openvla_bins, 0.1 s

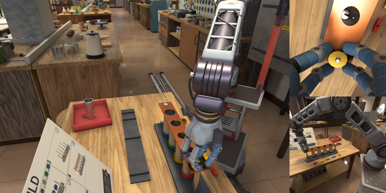R 154 180 542, 2 87 49, 88 -25 41, 13, tips 18 -15 146, 18 15 147, -18 14 147, -18 -14 146. Base. Camera 572, -2 -87 -48

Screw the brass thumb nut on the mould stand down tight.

128 128 128 128 108 117 28 128 128 128 128 128 128 128 128 128 128 128 128 128 128 128
